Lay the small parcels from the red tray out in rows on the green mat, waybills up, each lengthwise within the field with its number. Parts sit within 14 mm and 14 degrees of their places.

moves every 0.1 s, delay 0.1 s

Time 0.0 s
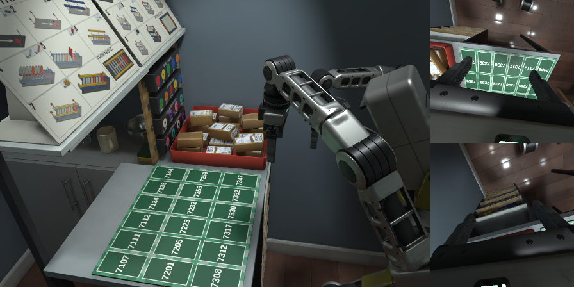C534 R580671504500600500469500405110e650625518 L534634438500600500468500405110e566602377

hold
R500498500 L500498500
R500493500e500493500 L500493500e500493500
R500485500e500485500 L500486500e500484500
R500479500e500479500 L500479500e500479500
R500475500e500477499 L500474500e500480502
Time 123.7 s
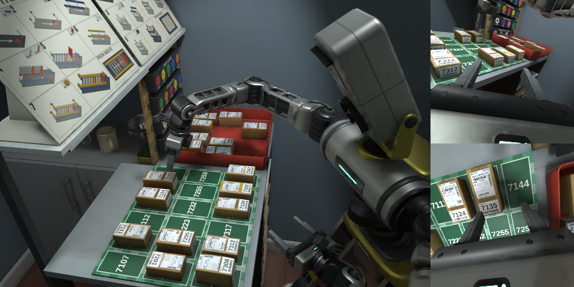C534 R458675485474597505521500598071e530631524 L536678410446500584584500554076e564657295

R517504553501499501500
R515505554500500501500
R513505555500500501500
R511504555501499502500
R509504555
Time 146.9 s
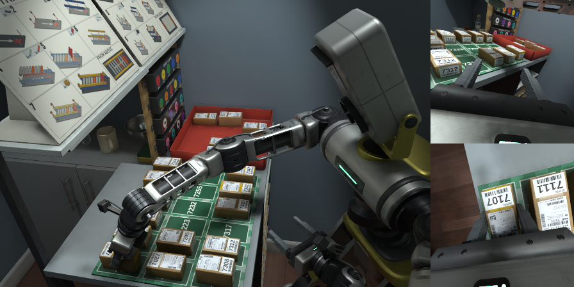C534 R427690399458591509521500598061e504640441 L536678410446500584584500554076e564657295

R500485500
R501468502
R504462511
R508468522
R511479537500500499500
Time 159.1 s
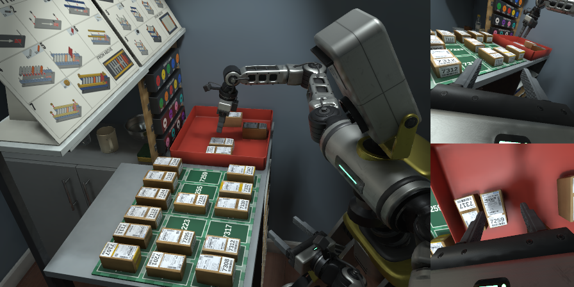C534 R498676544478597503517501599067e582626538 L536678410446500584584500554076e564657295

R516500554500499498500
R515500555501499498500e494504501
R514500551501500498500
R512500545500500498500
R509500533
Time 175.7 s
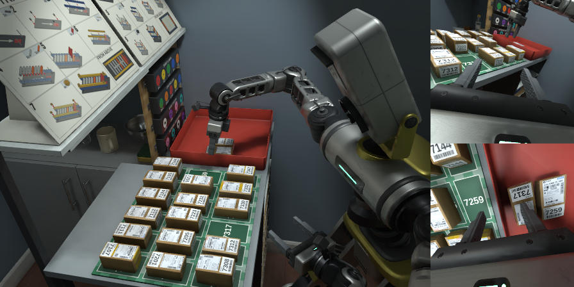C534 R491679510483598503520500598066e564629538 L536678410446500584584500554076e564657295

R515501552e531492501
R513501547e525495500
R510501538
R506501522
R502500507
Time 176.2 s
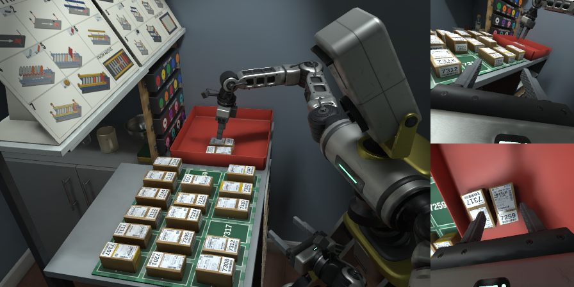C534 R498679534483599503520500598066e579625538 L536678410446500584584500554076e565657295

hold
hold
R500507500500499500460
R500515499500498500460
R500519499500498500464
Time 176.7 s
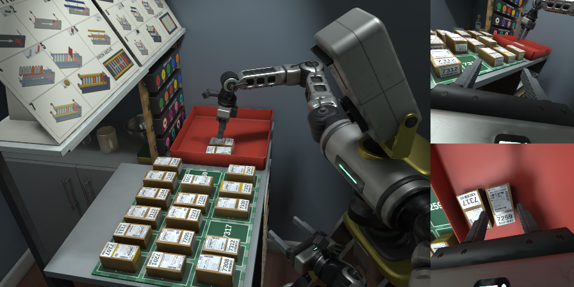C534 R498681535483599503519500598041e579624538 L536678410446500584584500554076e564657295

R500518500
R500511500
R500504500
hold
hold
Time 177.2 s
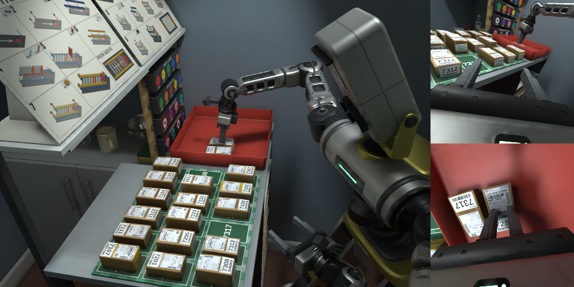C534 R498687535483599503517500598020e579624538 L536678410446500584584500554076e564657295

hold
R500500500
R500502500
R500504500
R500504500
hold
R500502503
R501502507
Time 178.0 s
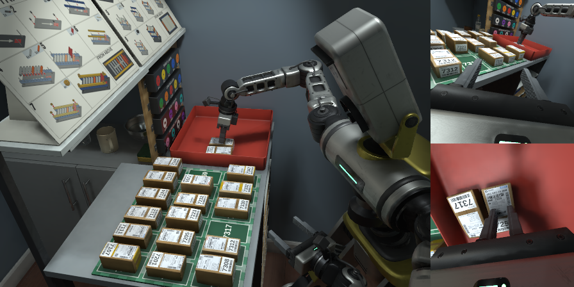C534 R498688535483598503517500598020e579624538 L537678410446500584584500554076e564657295

R502502511
R502502511
R502502509
R501502507
R501502505
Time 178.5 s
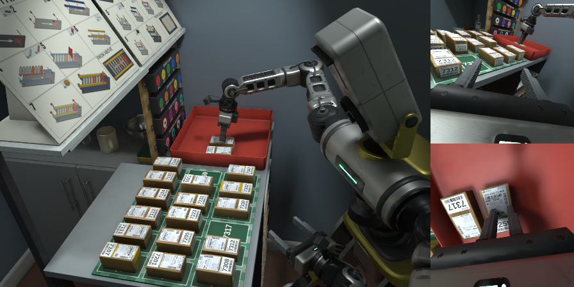C534 R499688538483598503517500598020e580624538 L536678410446500584584500554076e565657295

R500501503
R500493502
R500484501501500500540
R501480500500500500540
R501482499500500500540
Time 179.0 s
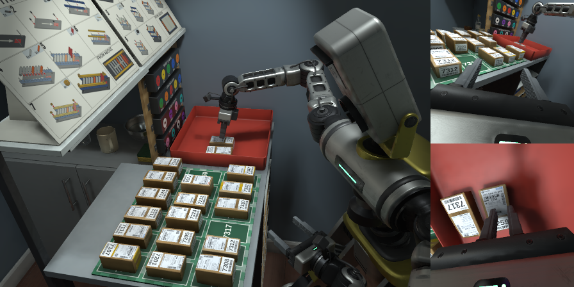C534 R499685540483599503517500598027e580623538 L536678410446500584584500554076e564657295

R500489500500500500513
hold
hold
hold
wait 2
R498513497500501500496
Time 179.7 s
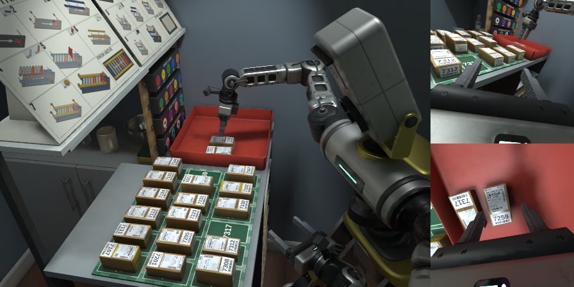C534 R499680540483599503517500598071e581623538 L536678410446500584584500554076e564657295

R496527495e495506501
R497533496
R499532499
R500522500
R500510500
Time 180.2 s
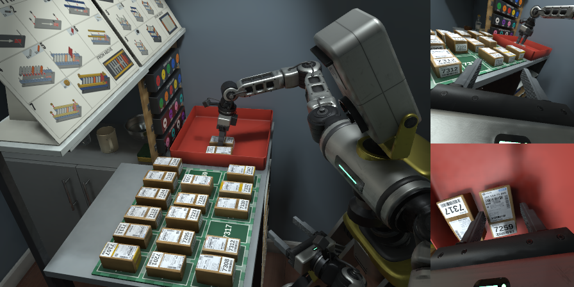C534 R498693538483599503518500598067e578625538 L536678410446500584584500554076e564657295

hold
R500500500
R500500500500500500482
hold
hold
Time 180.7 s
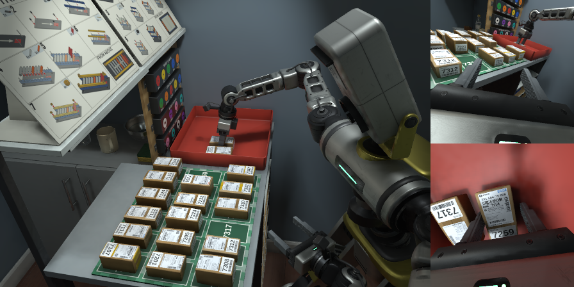C534 R498695538483599503518500598057e578625538 L536678410446500584584500554076e564657295

hold
R500497500
R500483500500500500495
R500467500
R500460499
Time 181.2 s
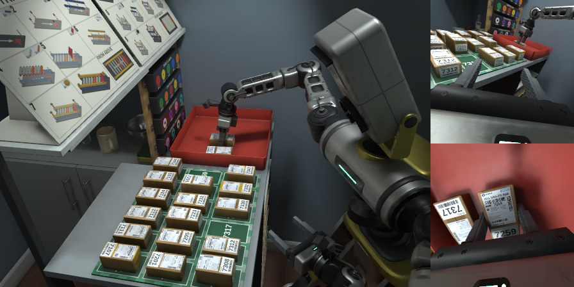C534 R498690538483598503518500598053e578624538 L536678410446500584584500554076e564657295

R500463499
R500478499
R500492500
hold
hold
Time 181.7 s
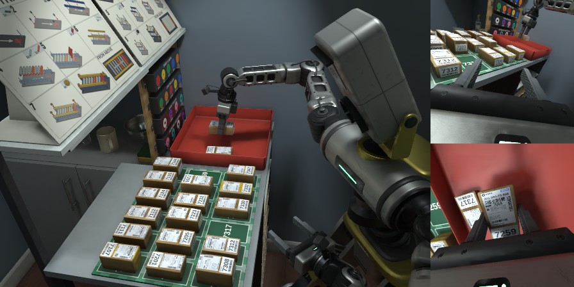C534 R498678538483599503518500598053e580624538 L536678410446500584584500554076e564657295

R494501484
R488502467500501500500
R484502455
R482502451
R482502450500501500500
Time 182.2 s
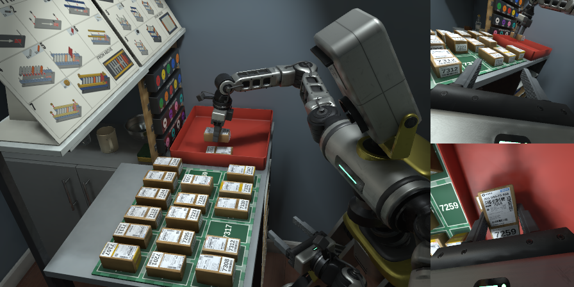C534 R493678523483598504519500598053e574625538 L536678410446500584584500554076e564657295

R482503449
R482504449499501500500
R482506451
R485512458
R488519467
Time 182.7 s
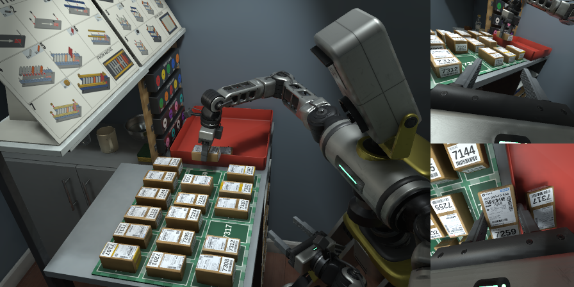C534 R483681496483599503521500598053e553632535 L536678410446500584584500554076e564657295

R493528481
R498532494
R500524500
R500512501
R500504500
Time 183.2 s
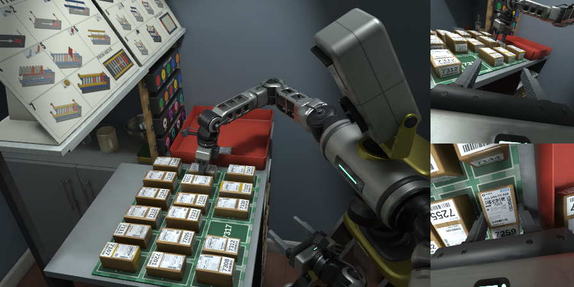C534 R480694490483599503521500598053e546637533 L536678410446500584584500554076e564657295

R500502500500501500500
hold
R501501500500500500500
hold
hold
R500501500500500500510
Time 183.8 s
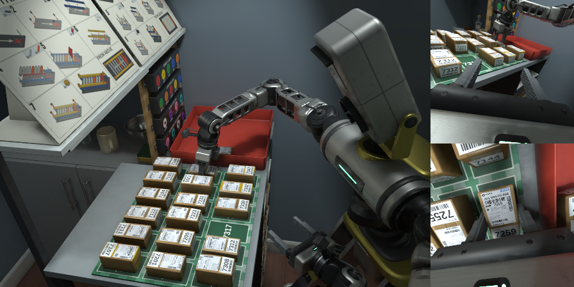C534 R480695490483598504521500598053e546637533 L536678410446500584584500554076e564657295

R500501500500500500507
R500498500500500500507
R500485500
R500472501
R503471506500499500500
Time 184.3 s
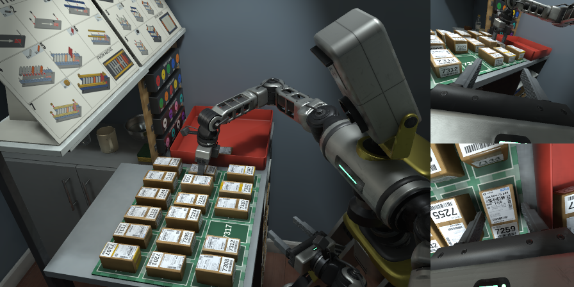C534 R480691490483598504521500598071e546637533 L536678410446500584584500554076e564657295

R507476513500498500500
R513483526500497500500
R520489538500497500500
R523493543500497500500e544483511
R523496543500497500500e543487507
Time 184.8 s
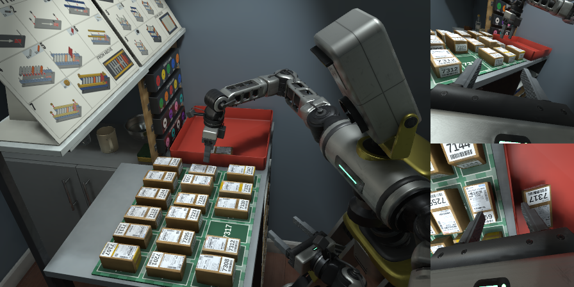C534 R487681503483598503517500599071e557631536 L536678410446500584584500554076e564657295

R520498538500498500500
R516499531500498500500
R509499518
hold
hold
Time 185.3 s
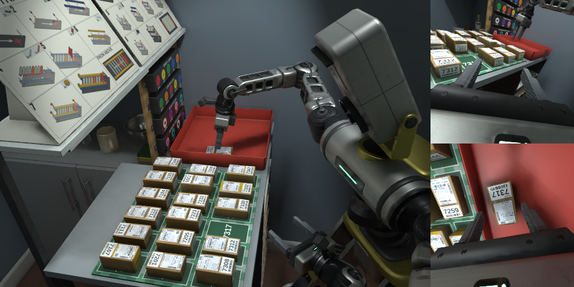C534 R496680518483598502513500599071e574625538 L536678410446500584584500554076e564657295

hold
R500514501501500500497
R499528502
R499534502
R498532502
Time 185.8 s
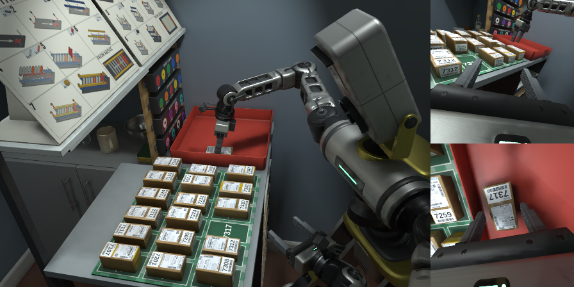C534 R495687519483598503513499599068e574625538 L536678410446500584584500554076e564657295

R499522502
R500510501
hold
R500501500
R500500500500500500482
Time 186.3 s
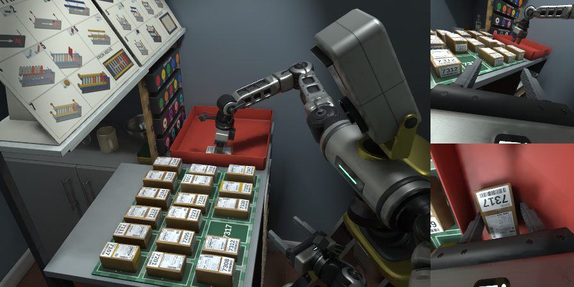C534 R495695519483598503513500599068e572625538 L536678410446500584584500554076e564657295

hold
hold
hold
R500497500500500500494
R500482500
R500466500
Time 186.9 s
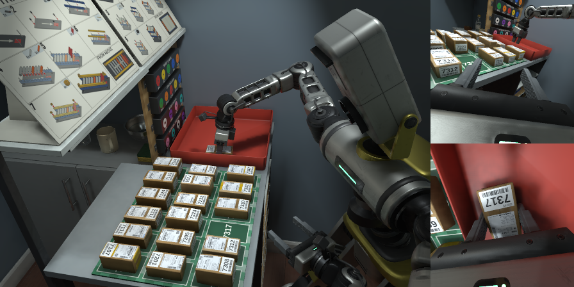C534 R495694519483598503513500599054e572625538 L536678410446500584584500554076e564657295

R500460499e506503501
R500464499
R500478499
hold
hold
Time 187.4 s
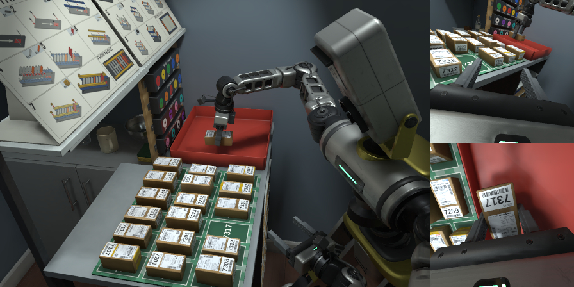C534 R495678519483598503513499599054e574625538 L536678410446500584584500554076e564657295

hold
R500500500
R500500497
R501500482500501500500
R502500464
R502501451500501500500
R503501445
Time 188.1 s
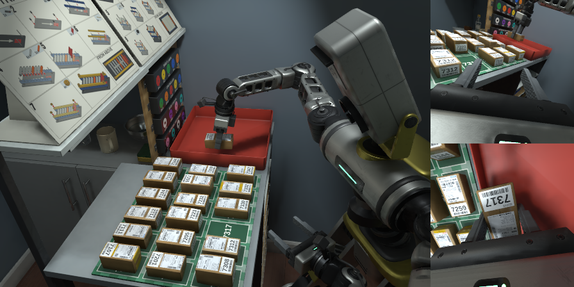C534 R495678511483598503514499599054e571626538 L536678410446500584584500554076e564657295

R503501444499502499500
R503501444
R503502443500502500500
R503501443500502500500
R503501443e448516477
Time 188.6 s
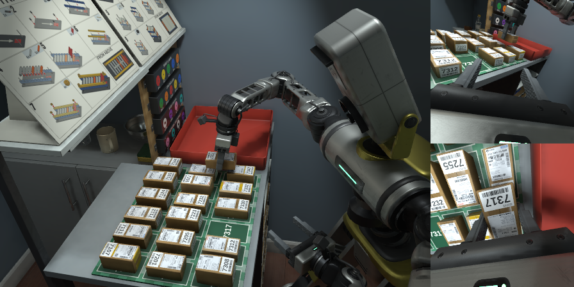C534 R497679481483598503517499599054e551633535 L536678410446500584584500554076e564657295

R503501444499502500500e448515469
R503500444e448515461
R503501443500502500500e450514457
R503502443e454506452
R503504444500501500500e461495453
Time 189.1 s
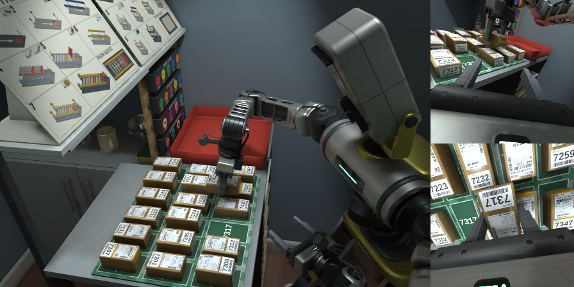C534 R498679450483598504520500598054e522642517 L536678410446500584584500554076e564657295

R503510448e469493456
R503519455e477500460
R502529471
R501533486
R501525496
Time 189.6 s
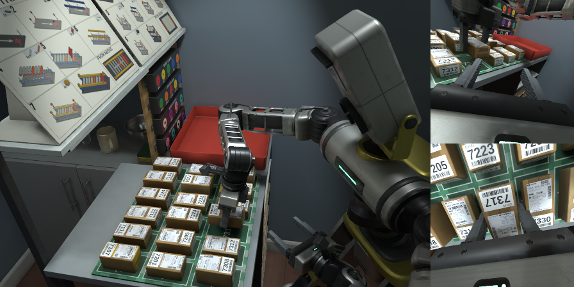C534 R499687425483598505521499598054e507642494 L536678410446500584584500554076e564657295

R500513499
R500505500
hold
hold
hold
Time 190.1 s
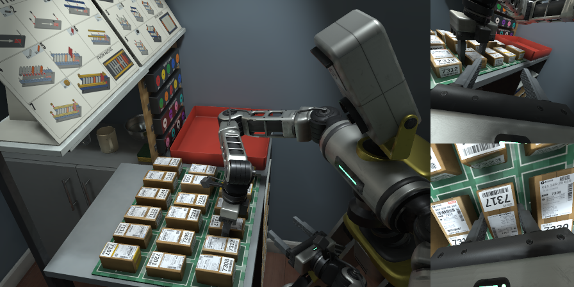C534 R499695424483598504521500598054e507646494 L536678410446500584584500554076e564657295

R500500500500500500510
R500500500500500500507
hold
hold
R500490500
R500473500
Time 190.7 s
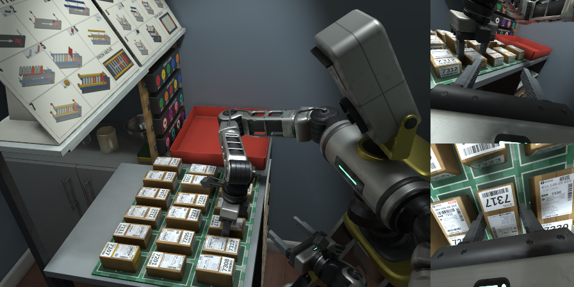C534 R499695424483598504521500598061e507646494 L536678410446500584584500554076e564657295

R498458501e497474501
R496451504500500501500e498462502
R490449509e502456507 Le500501500
R484451515501500502500e507459512
R478453519501500503540e511464516
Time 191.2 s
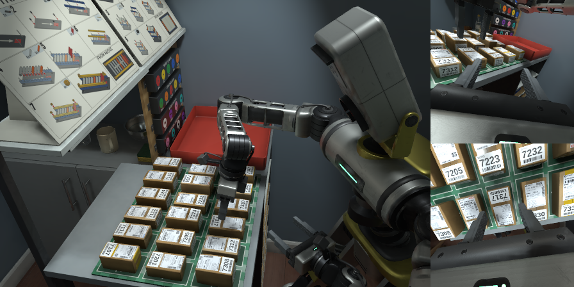C534 R497673426482598504521500598061e507631495 L537678410446500584584500554076e565657295

R475456522501500503540e513469516
R473459524501500503532e513475514
R472459525e514476513
R473462524500500502500e513479510
R477466521500500503500e510483506
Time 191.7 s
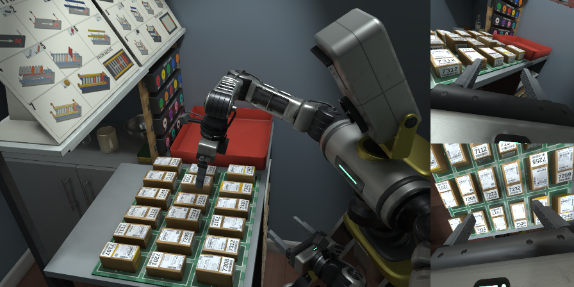C534 R484650438477597505521500598110e514614503 L536678410446500584584500554076e565657295

R484477514e506489503
R492490506e503494501
R498498501
hold
hold
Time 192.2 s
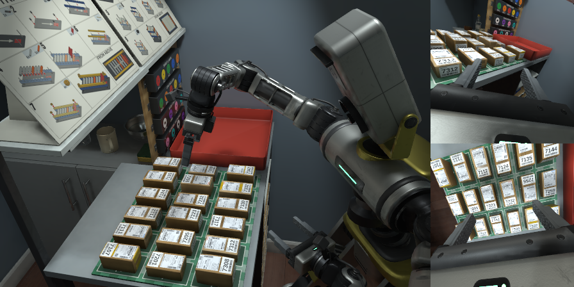C534 R477639445475597505521500598110e517609505 L536678410446500584584500554076e565657295

hold
hold
hold
hold
hold
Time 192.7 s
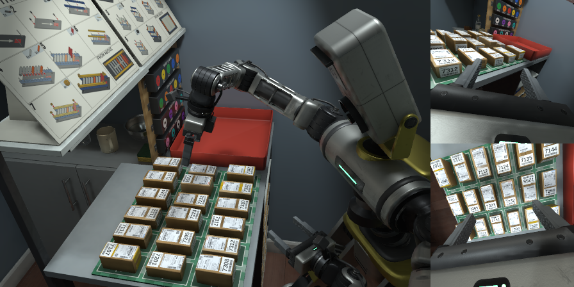C534 R477639444475597505521500598110e517609505 L536678410446500584584500554076e565657295

hold
hold
hold
hold
hold
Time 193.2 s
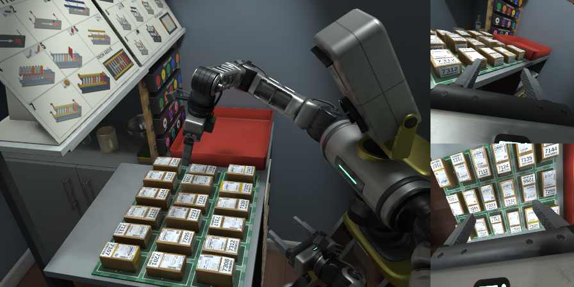C534 R477639444475597505521500598110e517609505 L536678410446500584584500554076e565657295

done
